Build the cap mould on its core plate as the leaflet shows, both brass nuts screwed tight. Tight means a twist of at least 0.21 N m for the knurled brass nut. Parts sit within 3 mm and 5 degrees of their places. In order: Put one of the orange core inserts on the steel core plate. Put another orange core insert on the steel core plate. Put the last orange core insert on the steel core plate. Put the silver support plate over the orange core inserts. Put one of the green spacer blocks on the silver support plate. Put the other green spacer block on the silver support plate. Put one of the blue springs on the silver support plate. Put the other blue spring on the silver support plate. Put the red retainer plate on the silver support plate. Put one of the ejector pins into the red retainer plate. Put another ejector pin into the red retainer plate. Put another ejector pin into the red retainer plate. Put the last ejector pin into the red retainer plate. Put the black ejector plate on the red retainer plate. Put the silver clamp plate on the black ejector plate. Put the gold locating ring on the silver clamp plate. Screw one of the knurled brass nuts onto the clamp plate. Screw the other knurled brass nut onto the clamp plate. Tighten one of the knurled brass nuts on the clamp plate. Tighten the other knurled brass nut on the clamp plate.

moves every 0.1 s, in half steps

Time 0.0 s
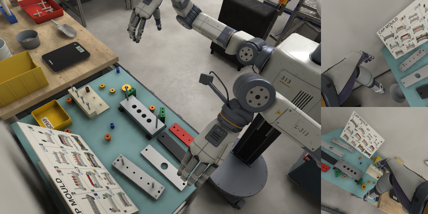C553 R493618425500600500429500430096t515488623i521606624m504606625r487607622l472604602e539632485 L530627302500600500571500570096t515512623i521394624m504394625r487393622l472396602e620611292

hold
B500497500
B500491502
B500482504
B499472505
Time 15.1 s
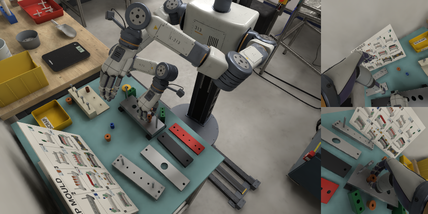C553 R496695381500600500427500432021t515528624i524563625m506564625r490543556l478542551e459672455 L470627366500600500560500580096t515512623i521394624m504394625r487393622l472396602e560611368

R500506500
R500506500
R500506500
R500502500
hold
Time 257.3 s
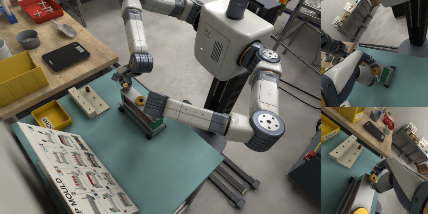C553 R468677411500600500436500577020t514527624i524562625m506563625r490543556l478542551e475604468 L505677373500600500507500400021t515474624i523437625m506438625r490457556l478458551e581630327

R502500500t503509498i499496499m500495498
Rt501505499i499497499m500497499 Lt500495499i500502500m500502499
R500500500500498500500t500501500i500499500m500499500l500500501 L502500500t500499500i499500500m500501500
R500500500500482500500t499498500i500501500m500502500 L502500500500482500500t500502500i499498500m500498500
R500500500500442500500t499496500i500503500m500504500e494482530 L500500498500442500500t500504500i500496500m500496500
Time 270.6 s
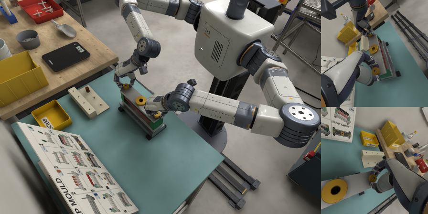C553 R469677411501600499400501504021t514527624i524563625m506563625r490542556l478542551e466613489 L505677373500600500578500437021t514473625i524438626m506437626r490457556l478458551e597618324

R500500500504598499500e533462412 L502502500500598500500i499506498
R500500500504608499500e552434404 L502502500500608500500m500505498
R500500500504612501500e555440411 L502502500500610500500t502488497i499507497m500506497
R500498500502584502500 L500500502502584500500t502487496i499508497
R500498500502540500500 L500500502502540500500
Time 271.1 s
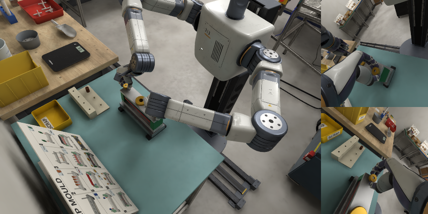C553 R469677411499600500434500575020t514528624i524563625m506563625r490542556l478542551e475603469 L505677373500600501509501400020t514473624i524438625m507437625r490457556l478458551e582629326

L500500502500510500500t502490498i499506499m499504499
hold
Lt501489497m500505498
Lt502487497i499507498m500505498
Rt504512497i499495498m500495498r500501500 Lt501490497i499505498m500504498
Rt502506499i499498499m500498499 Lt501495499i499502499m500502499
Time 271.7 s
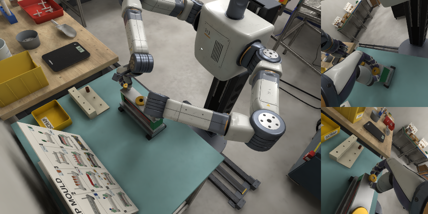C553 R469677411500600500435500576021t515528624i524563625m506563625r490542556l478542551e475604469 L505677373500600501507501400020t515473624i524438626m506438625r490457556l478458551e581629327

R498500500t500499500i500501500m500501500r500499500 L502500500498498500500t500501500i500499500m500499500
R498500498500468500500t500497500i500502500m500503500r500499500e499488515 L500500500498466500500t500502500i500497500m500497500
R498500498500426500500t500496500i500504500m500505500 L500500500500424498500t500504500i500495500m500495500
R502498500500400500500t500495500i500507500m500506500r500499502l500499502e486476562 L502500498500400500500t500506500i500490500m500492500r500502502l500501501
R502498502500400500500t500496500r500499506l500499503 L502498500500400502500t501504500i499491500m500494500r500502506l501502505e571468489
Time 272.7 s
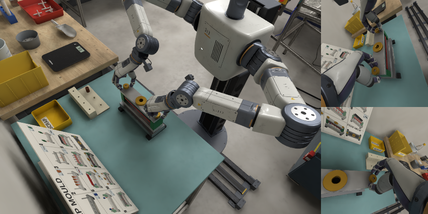C553 R468677410500600500405500468034t515522624i524571625m506571625r490541563l479540558e469601494 L505678372500600500595500469034t515478624i524429626m506429625r490459562l478460556e599617324

R500500500500422500500r500500502 L498498500500420500500r500500502
R500500500500420500500r500500502l500500501 L498500498500418500500r500500502l501500502
R500500500500414498500e494522569 L498500498500412500500r500500502
R498502500500412498500e499512555 L498500498500412500500l500500502
R498500500498416498500 L500498500498414500500r500501501
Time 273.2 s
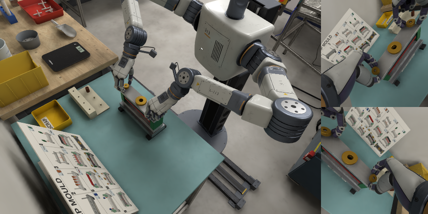C553 R469677410500600501451501413034t515522624i524571625m506571625r490541566l478539560e468605510 L505678372499600501591500540034t515478624i524429626m506429625r490459565l479460559e589614327

R498498500498424498500 L500498500498420498500
R500500498498426498500 L500500500500424498500
R500500498500424500500e480580510 L500502498500422498500e425484534
R500502498500422500500e475604499 L500502498500420498500
R498502502500416500500e478612484 L500500500500416498500
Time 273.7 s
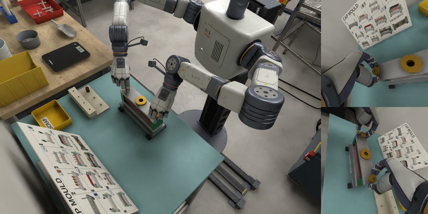C553 R469677410500600501516501401034t515522624i524571625m506571625r490541566l478539560e464620515 L505677372499600500544500590034t515478624i524429626m506429625r490460566l478460560e571610335

R498502502500404498500e485596456 L500500502502406498500e428468556
R500502500500392500500 L502502502502392498500e429440574
R502500500500386500500 L502500500500386498500e437434580
R502498500500394500500 L502498500500394498500e450446574
R502498500500432500500 L500498500500434498500
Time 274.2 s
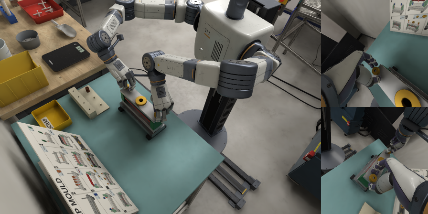C553 R469677411500600500587500451034t515522624i524571625m506571625r490541566l478539560e462635498 L505678372499600500458500591034t515478624i524429626m506429625r490460566l478460560e556599351

R502500498
L502500502502496500500
hold
Rt500501500i500499500m500499500 L500500500t500499500i500503500m500501500
Rt500505500i500495500m500495500 Lt500495500i500506500m500505500
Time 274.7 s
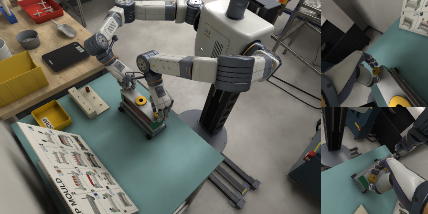C553 R469677410500600500592500461034t515522624i524571625m506571625r490541566l478539560e462635495 L505677372499600500448499585034t515478624i524429626m506429625r490460566l478460560e555598353

L498496498i500506500
Rt500505500i500495500m500495500 L498496500500502498500t500495500i500507500m500505500
Rt500499500i500495500m500495500 Lt500501500i500507500m500505500
R500500500500502500500t500499500i500495500m500495500 Lt500501500i500505500m500505500
Ri500495500m500495500 Li500501499m500505500
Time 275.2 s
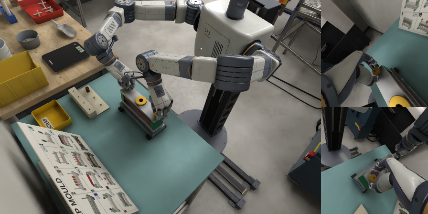C553 R469677410500600500592500461024t515525625i524564626m506564625r490541566l478539560e462635495 L505677372500600500449500586023t515475625i524437627m506436625r490460566l478460560e554598353

R498500500500502500500t501505499i500499499m500500499 L500500500500502500500t500495499i499505498m500501499
R498500500500502500500t501510498i499498499m500499499r500500499l501500499 Lt500489498i499507498m500502499r500500498l501500498e502492502
R498500500500530500500t501515497i499496499m500496498r500500497l501500497 L498500502500530500500t501488497m500502498r500500497
R500500500500572500500i499494498m500494498 L500500502500572502500i499507498l501500497
R500500502500600500500t501513497i499493498m499494498r500500497 L500500500500600502500t501491498m500504498r500500497e551482469
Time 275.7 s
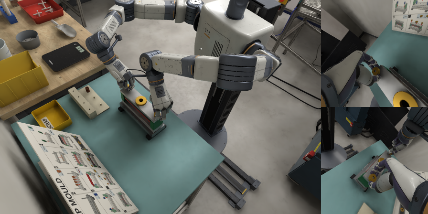C553 R469677410500600500581500441020t515528624i524563626m507563625r490541563l479539557e462634501 L505677372500600500470500595021t515473624i524438626m506437625r490460563l479460557e557596351

R500500500500608500500i498492498m499493498r500500497l501500498 L500500500500608500500r500500497l501500498
R500500500500604500500l501500498e509454572 L500500500500604500500t501489497i498509497m500505498l500500498
R500500498498594500500r500500497l500500498 L500500500500594500500t501487497r500500497l500500498
R500500500498588500500l500500498 L500500500500588500500i498510497m500505498l500500498e571506457
R500500500498584500500r500501497l500500498 L500500500500584500500r500499497l500499498
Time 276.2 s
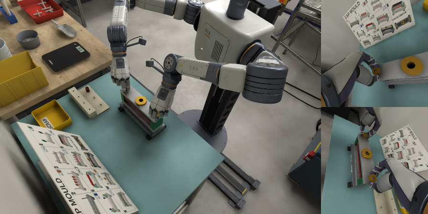C553 R469677410500600501515501401020t514527624i524563626m506562625r490540560l479539555e464625516 L505677372500600500547500588020t515473624i524438626m506437625r490460560l479460554e573595341

R498500500500586500500e507450496 L500500500500584502500l500499498e577518458
R500500500500586500500i499493498r500501498l500501498 L500500500502586502500r500499498l500499498
R500500500500592500500e502462461 L500500502502590500500
R500500500500594500500 L500500502500594500500e572522471
R498500500500590500500t503513497r500501499l500501499 L502500502500590500500r500499499l500499499e558510484
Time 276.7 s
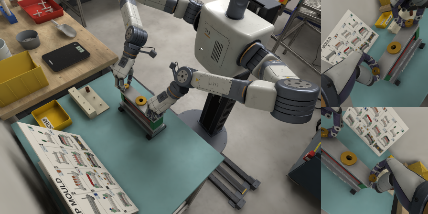C553 R469677410500600500435500424020t514527624i524563626m506562625r490541557l478540552e465615510 L504677372501600499597499523020t515473624i524438626m506437625r490459557l478459552e591601331

R500500500500580500500 L502500500502578502500
R500500500500574500500 L500500500502572502500
R500500500502574500500e507484427 L500500500502572502500m500506498r500498499e518554476
R500500500502572500500 L500500500502570500500e508582470
R500500500502572500500 L500500500502572500500t502489498i499508498m500504499e498594472
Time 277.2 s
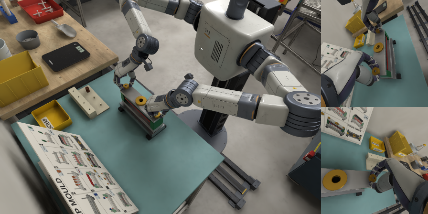C553 R468677411500600500402500480020t514527624i524562626m506562625r490542556l478541551e466612493 L504677373500600500591500459020t514473624i524438626m506437625r490457556l478458551e598611326

R500500500502578500500 L500500500500578500500t502491498i499507498e483600479
R500502500502592498500e522488418 L502500500500592500500
R500502500502604498500e539458412 L502502500500604500500
R500500500502612500500e549448412 L502500502500612502500t501490497i498508497
R502500500502598500500 L502500502500598502500t502489497i498509497
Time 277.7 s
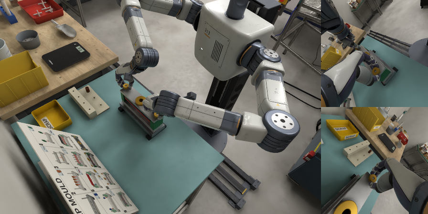C553 R468677411500600500418500558020t514527625i524562625m506562625r490542556l478541551e472605473 L505677373500600500532500405021t515473624i524439626m506437625r490457555l478458551e586627325

R502500500502556500500e517496464 L500500500500556500500t502487497m500505498
Lt502491498i499507498m500504498
L500500500500502500500m500503499
L502500500t501490498
hold
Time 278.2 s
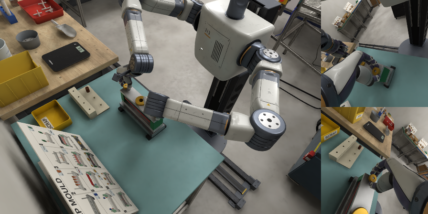C553 R469677411500600501435499576020t514527625i524562626m506562625r490542556l478541551e475605468 L505677373500600501507501400021t515473624i525439626m506437625r490457555l478458551e581629327

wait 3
R502500500
hold
hold
Rt502508498i499496499m500497499 Lt501494499i499504499m500502499
R502500500498492500500t500501500i500499500m500499500 L500500500500492500500t500499500i500501500m500501500
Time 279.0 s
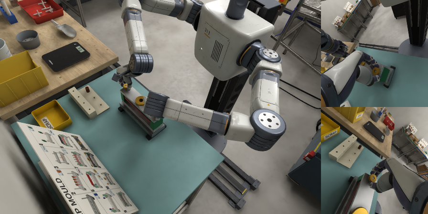C553 R469677411500600501435500576020t514527625i524562626m506562625r490542556l478541551e475605468 L505677373500600500508500400021t515474624i525439626m506437625r490457555l478458551e581629327

R500500500498456500500t500498500i500502500m500502500 L500500500500454500500t500502500i500498500m500498500
R500500500500416500500t500496500i500503500m500504500 L500500500500416500500t500504500i500496500m500496500
R502500500500400500500t500493500i500508500m500508500r500499501l500499501e485482564 L502500500500400500500t500506500i500490500m500492500r500501501l500501501
R502498500500400500500t500495500m500508500r500497503l501498503 L500498498500398500500t500504500i499490499r500501502e566458493
R498498500500408500500t500499500m500505500r500499506l501498505 L498498500500406500500t500500499i499495499m500496500r500502506l501502505
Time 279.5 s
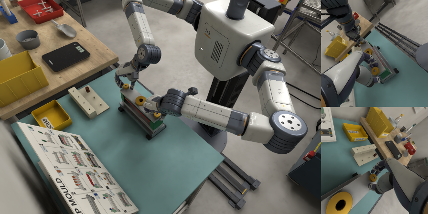C553 R469677410500600500402500521034t515521625i524570626m506570626r490541557l478540552e472601480 L505678372501600500567499425035t515479625i525430626m506430625r490458556l478459551e594625324

R498500500500416500500m501501500r500499505 L498496500500416502500t500498500r500501504l501501503e535452503
R498502500498420500500i500500499 L498500500500420502500r500502507l501501506
R500500500498420500500t500501500r500500502l500500502e487510576 L500500500500420500500
R500500500500422500500r500500502 L500500500500420500500r500501505l500501504e489490504
R500500500500422500500l500500502 L498498500500420500500l500500502
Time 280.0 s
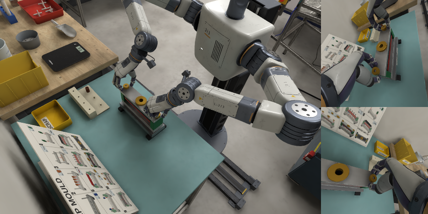C553 R469677410500600501413500452034t515522625i524571625m507571626r490540563l479539557e468603499 L505677372500600500599500487034t515478625i524429625m506429625r490460565l479461558e598616325

R500502500500418498500r500500502l500500502 L498500498500416500500
R498502500500414498500r500500502e496518568 L498500498500412500500
R496500501498414498500e501508555 L498500500498412500500
R498498500498420498500 L500498500498418500500
R500500500500424498500 L500498500500422498500
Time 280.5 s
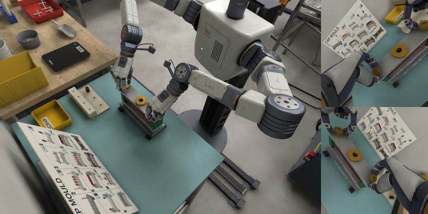C553 R469677411500600500468500405034t515522625i524571625m507571626r490540566l478539559e467607513 L505677372499600500582501557034t515477625i524429625m506429625r490460566l479461560e584612329

R500500498500426498500e485558517 L500500498500424498500e427482531
R498500498498424500500e479586508 L500502498500422498500
R498502500500420500500e478602492 L500502500500420498500
R498502502500414500500e482606471 L500502502501414496500e427488544
R500502500500400500500 L502502502501400496500e427456562
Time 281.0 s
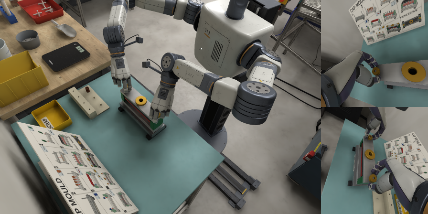C553 R469677411500600501536501407034t515522625i524571625m507571626r490540566l478539559e463628513 L505677372499600501526500597034t515477625i524429625m506429625r490460566l479461560e567609338

R500502500500390500500e492556424 L502500500500390498500e432434577
R502500500500386500500 L502498500498386498500e441436580
R502500500500406498500 L500498500500406498500e458454564
R502498498500448500500 L500498500500448498500
hold
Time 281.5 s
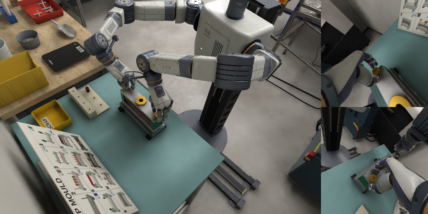C553 R469677410501600499592499461034t515522625i524571625m507571626r490540566l478539559e462636495 L505677372500600500448500586034t515477625i524429625m506429625r490460566l479461560e554597354

R502500500502498502500
R500500500
hold
hold
hold
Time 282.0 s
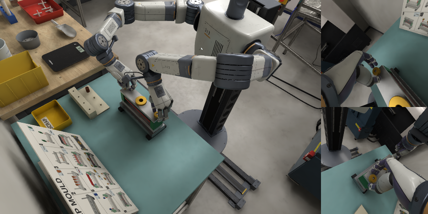C553 R469677410500600500592500462034t515522625i524571625m507571626r490540566l478539559e462636495 L505677372500600500448500585034t515477625i524429625m506429625r490460566l479461560e554597354

hold
R498500500
R498500500
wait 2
Rt500506500i500496501m500494500 Lt500494500i500504500m500505500
L500500500500502502500
R500500500500502500500t500506499i500495500m500494499 Lt500494499i500504500m500505500
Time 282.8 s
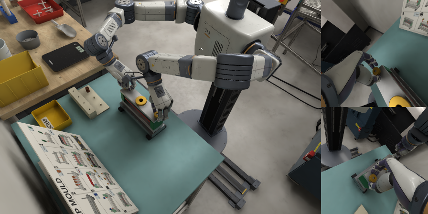C553 R469677411500600500592500462027t515526625i524569626m507567626r490540566l478539559e462636495 L505677372500600500448500586027t515474625i524431625m506433625r490460566l479461560e554597353

Rt500501500i500493500m500494500 Lt500500499i500504500m500505500
R502500500500502500500i500493500m500494500 Li500504500m500505500
Ri500494500m500499500 L500500500500502500500i500504500m500505500
R500500500500502500500t501505499i499498499m499498499 L500500500i500504500m500499500
R498500500500508500500t501511498i499498499m499497498r500500499l500500499 L498500500500510500500t500500501i500504500
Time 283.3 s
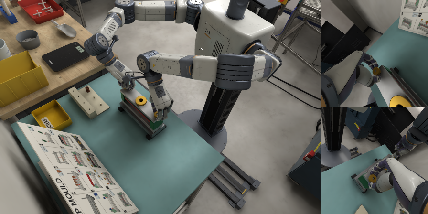C553 R469677410500600500592500460023t515525625i524562626m507564626r490540566l478539559e462636495 L505677372499600500449500586024t515475624i524436625m506437626r490460566l479461560e555597353

R498502500500546500500t501513497i499497499m500495498r500500497l501500497 L498500500500544500500t500497500i500501500m500503499
R498500500500586500500t501511497i499496498m500495498e498490578 L498500500500584500500t501493499i499502499m500506499r500499498l500500499e537480480
R500500502500606500500t501511497i499494498m500494498r500500497 L500498502500606500500r500500497l501500497
R500500500498608500500t501512497i499493498m500493498r500500497l501501498e506466578 L500498502500608500500t500492498i499504498m500505498
R500500498498598500500t502513497i499492498m500492497l501501498e509452563 L500500500500598500500t499491498i499505499m500505498r500500497
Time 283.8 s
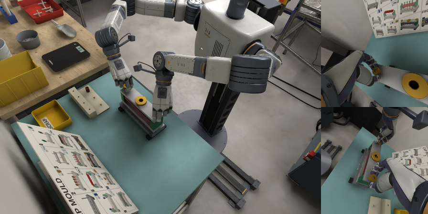C553 R469677410500600501547501412021t514528624i524563625m506563626r491540562l479539556e462632511 L505677372500600500514500599021t516473624i524436625m506438626r491460564l479461557e564594347

R500500500498592500500t502514496r500500497l500500498 L498500500500592500500i499506498m500506497r500500497l500500498
R500500500500586500500r500500497l500500498 L500498500500586500500t499490497i499507498l500500498e573508456
R500500500500584500500l500500498 L500498502500584502500m499507497r500500497l500500498
R498500500500584500500e506456491 L500498502500582502500i499506498l501499498e575518460
R500500502500590500500r499501498l500501498 L500500502502588500500r499500497l500499498
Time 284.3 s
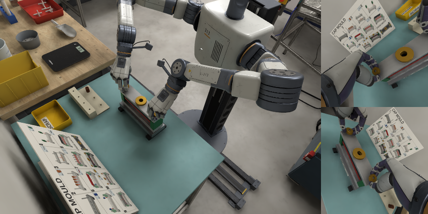C553 R469677410500600500473500404020t514527624i524562625m507563626r491540558l479540553e464621516 L504677372500600500579500561020t515473624i524437625m506438625r491460560l479460554e582597336

R500500502500596500500 L500500502502594500500e577526466
R500500500500594500500t502513497 L500500502502592502500r500499498l500499498e567514478
R500500500500584500500t502514497r500502499l500501499 L502498502500582502500
R500500502500576500500 L502498502500574500500
R500500502502572500500e504482432 L500498502502570500500t499490498r499499499l500499499e522544479
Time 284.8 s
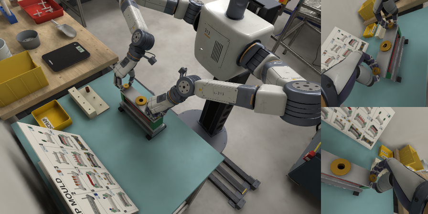C553 R469677411500600499414500449020t514528624i525562626m507563626r490542556l478541551e464616503 L504677372500600499599500490020t515473624i523437625m505438625r491459557l479459552e596601330

R500500500502570500500r500501500 L500498502502568500500e514572470
R500500500502570500500t502510497i498495498m499495498 L500498502502570502500t499492498i500505499m501506498r499499499e508594468
R500500502502572500500t502512497m499494498 L500500502502572500500t499493498i500504499m501505498r500498499e495594475
R500500502502582500500t502513497i498494499e515494425 L502500500500582500500t499494498i500503499e476598484
R500500502502596500500t501511498i499495499m500495499e530468416 L502500502500596500500
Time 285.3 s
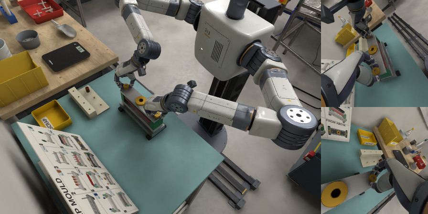C553 R468677411500600500401500511021t515527624i524563625m506562625r490543556l478541551e466613485 L504677372500600500574500433021t514473624i524437625m506438626r490457556l478458551e596622324

R500500502502604500500i499494499e549438410 L502500502500606500500t500493499e434558505
R500500502500610500500e556436413 L502498502500612500500i499504499m500506497
R502500502500586502500t501513497i499494498m500495498 L502498502502588500500t500492498
R500500502500542500500t501514496m500494497 L500498500502544500500t501491498m500507497
R500500502t502515496i499493498m500493497 Li499504499
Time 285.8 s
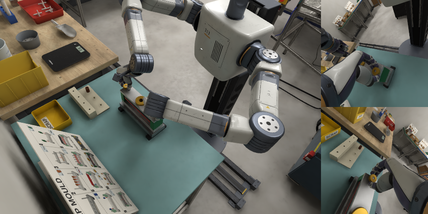C553 R468677411500600500435500576020t514527625i524562626m506562626r490543556l478541551e475603469 L505678373500600501508501400021t514473624i524437625m507438625r490457556l478458551e581632327

L502498502
R502500500500500500500m500494498 Lt500493498i499503499m499505498
Rt501513497i499494498m500495498
Rt501508498i499497499m500497499 Lt500494499m500504499
Rt500502500i500499500m500499500 Lt500498500i500501500m501501500
R500500500500488500500t500499500i500501500m500501500 L500498500498488500500t500501500i500499500m501499500
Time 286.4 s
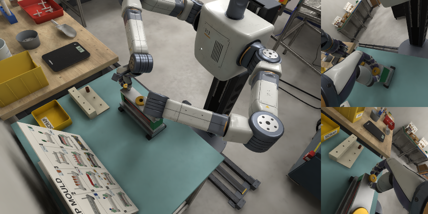C553 R469677411500600500435500576022t515526625i524563626m506563626r490543556l478541551e475603469 L505677373500600501508501400022t514475624i524437625m507437626r490457556l478458551e580631327

R500500500500450500500t500497500i500503500m500503500e497484525 L500500500498450500500t500503500i500496500m500496500
R500500500500412500500t500495500i500506500m500506500 L500500500498412500500t500504500i500495500m500495500
R500498500500398500500t500494499i500508499m500508499r500498504l501498502 L502498500500398500500m500496500e580474483
R502498500500398500500t500497499i500505499m500506499r500499504l500498505 L500498500500398502500t501500500i500496500m500495500r500502502l500501502e568452492
R500500500498406500500t500501500m500502500r500500505 L498500500500406502500r500501504l501502503
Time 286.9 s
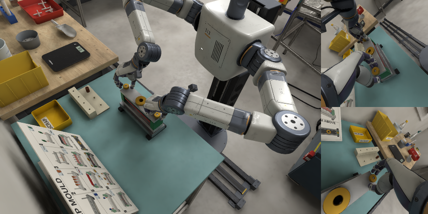C553 R469677411500600501401500510036t514521624i524571625m506571625r490541560l479539554e472600481 L505677372500600500574499433032t515478624i524431625m507431626r490458557l478459552e594626324

R498500502498414500500r500499505e484498579 L498500500500414502500i500498500r500502507l501502506
R498500500498418500500r500499505l500501503 L500500500500416502500l500501503
R500498500500420500500r500498503l500501503 L500498500500418500500r500500504e500458508
R502500500500420500500r500500502l500500502 L500500500502418500500r500500502l500500502
R500500500500418500500l500500501e489520576 L498500500500416500500i500499500r500500502e468468513
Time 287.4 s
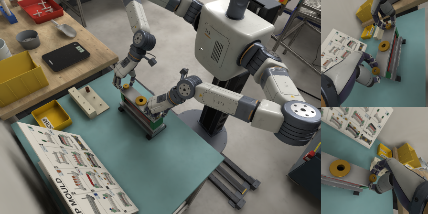C553 R469677411500600501419500442033t515523625i524571625m506571626r490540565l478540558e469602500 L505677372500600501600500498032t515477624i524430625m507429626r490459564l478460557e598616325

R498502500500414498500l501499502 L498500498500412500500
R498502500500410498500l501500501e498512562 L498498498500408500500r500500502l500500502
R498500500498414498500l501499501 L500500498500412500500r500501501
R498498498498422498500 L500500500498420500500
R500500498498428498500e486548523 L500500500500426498500l501501501e425478534
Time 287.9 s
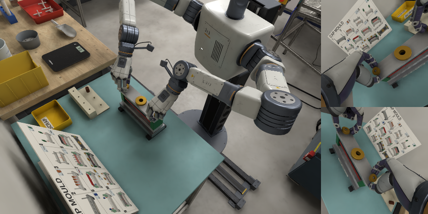C553 R469677411500600501479501402033t515523625i524571625m506571626r490540566l479539559e468607513 L505677372499600500575501566033t515477624i524429625m507429626r490460566l478460559e583611330

R500500498498426498500e479580517 L500502500500424498500
R500502500500420500500e475606507 L500500500500420498500
R498502502500418500500e479606486 L500502502500418498500
R498502500500406500500e484592462 L500502500501406496500e426490546
R500500500500394500500 L502502500501394496500e427470560
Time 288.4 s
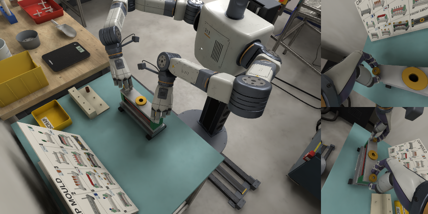C553 R469677411500600500551500414033t515523625i524571625m506571626r490540566l479539560e463629512 L505677372499600501510499600033t515477624i524429625m507429626r490460566l479461560e565607339

R502500500500388500500 L502500500500388498500e434446575
R502500500500390500500 L502498502500390498500e447440578
R502500500500420500500 L500498502500422500500e465458558
L500498500500462500500
R500500500502492500500 L502500500
